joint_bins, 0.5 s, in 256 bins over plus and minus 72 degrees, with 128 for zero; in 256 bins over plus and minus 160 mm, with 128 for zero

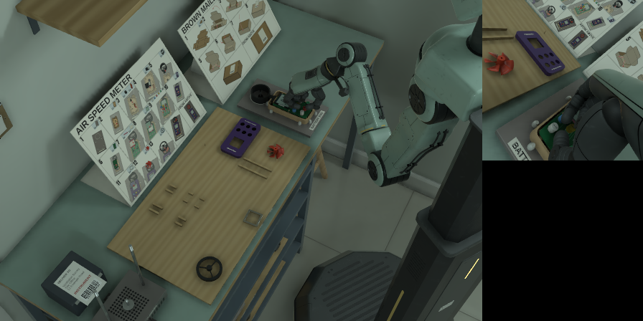R joints 12 8 111 34 -100 -54, 537 30 834, 0 0 -100, 58 81 0, 4, tips 22 39 129, 24 73 130, 8 53 89, -13 48 80. Torso joints 612. Base. Camera -491 780 2288, 52 -27 -81, -47 -88 -1

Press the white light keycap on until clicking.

122 128 128 126 131 132 36 128 122 128 127 134 128 128 128 128 128 128 128 128 128 128 128
